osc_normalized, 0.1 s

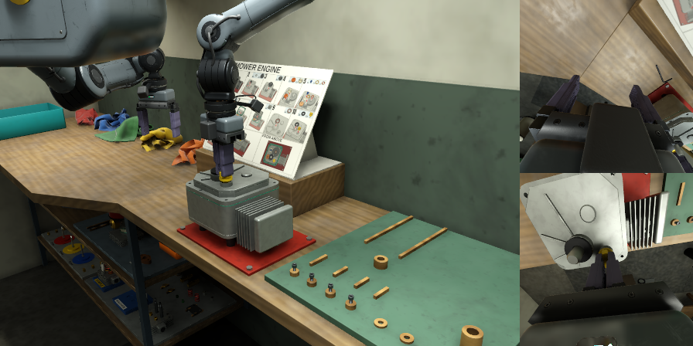R 345 -87 188, 0 0 -100, -48 -88 0, 9. L 590 229 193, 0 0 -100, 0 -100 0, 94. Base. Camera -513 -499 521, 88 34 -34, 34 -94 -4

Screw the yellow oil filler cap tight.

[0.002, 0.002, -0.001, 0.002, 0.001, -0.355, 1.00, 0.000, 0.000, 0.000, 0.000, 0.000, 0.000, -1.00, 0.000, 0.000, 0.000]
